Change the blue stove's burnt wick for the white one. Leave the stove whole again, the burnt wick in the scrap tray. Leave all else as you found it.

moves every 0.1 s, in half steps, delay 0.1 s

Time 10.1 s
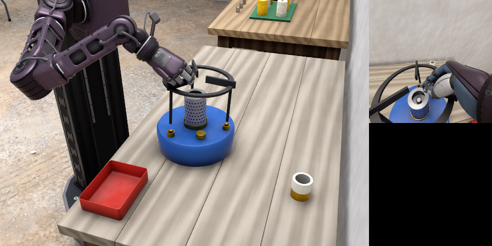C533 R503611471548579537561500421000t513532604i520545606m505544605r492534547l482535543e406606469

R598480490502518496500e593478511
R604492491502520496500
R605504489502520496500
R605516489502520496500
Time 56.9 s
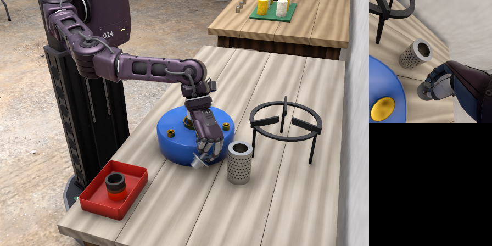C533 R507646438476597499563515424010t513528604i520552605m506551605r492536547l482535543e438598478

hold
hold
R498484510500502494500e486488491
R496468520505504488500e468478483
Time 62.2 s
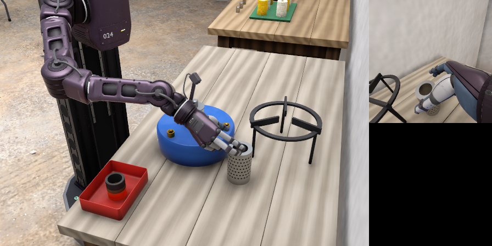C533 R524640439577560521526500403078t513494605i520585606m505585605r492534556l482533550e419610472

hold
R500500503500502500500
hold
hold
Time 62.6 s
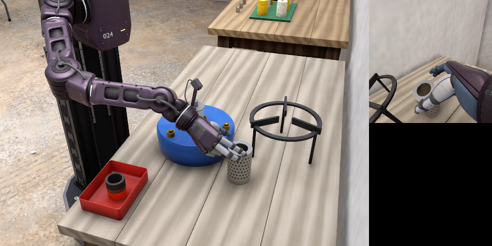C533 R524641439578560520525500403078t513494605i520585606m505585605r492534556l482533550e420611472

hold
R507514505
R514528506
R518534508
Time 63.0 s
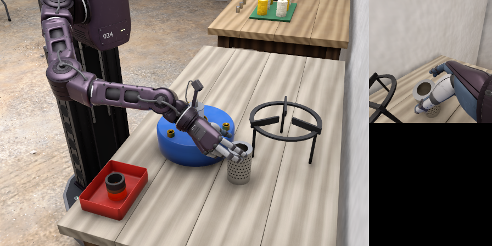C533 R525644439577560520525500403078t513494605i520585606m505585605r492534556l482533550e421613473

R515530508
R507518505
R503508503
hold
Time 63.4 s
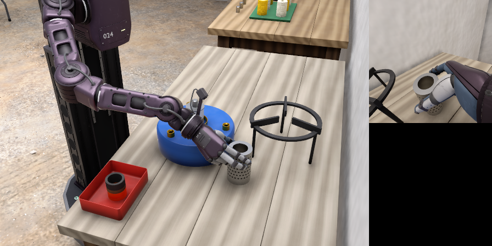C533 R527648439577560520525500403078t513494605i520585606m505585605r492534556l482533550e424615475

R500498503
hold
R500498503t500511500i500491500m500489500
R500502503t500512500m500488500
R500504503i500492499m500489500
Rt500509499i500492499m500488500
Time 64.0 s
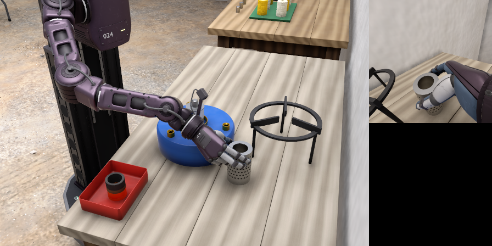C533 R527649440577560520525500403058t513504605i520576606m505575605r492534556l482533550e424615475

Rt500498500i500490500m500500499
Rt500504500i500501500m500499499
Rt500514500i499499500m500496499r500500498l501500499
Rt501524498i499495500m500491499l501500498
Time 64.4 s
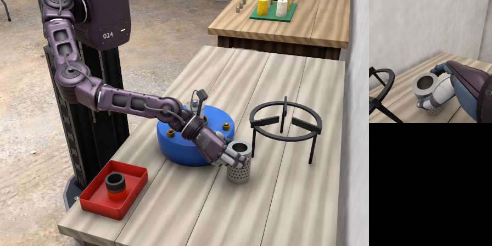C533 R527649440577560520525500403056t513504605i520573606m505573605r492534556l482533550e424615475

R500490503t501523498i499491500m500489499r500500497
R499474501t501522497i499490499m500488498l500500498
R500448503i499489499m500487498r500500498l500500498e492470488
R497426505r500500498e488458484
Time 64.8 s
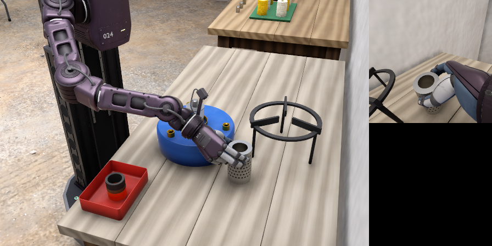C533 R527644439577560520525500403053t513507605i520573605m505573605r492534552l482533547e423613474

R489412518500498500500r500500498l500500498e477456480
R475408535500494500500e462460478
R466408552499492501500i499491500r500500498l500501498e452462479
R458414561499492501500e449464481
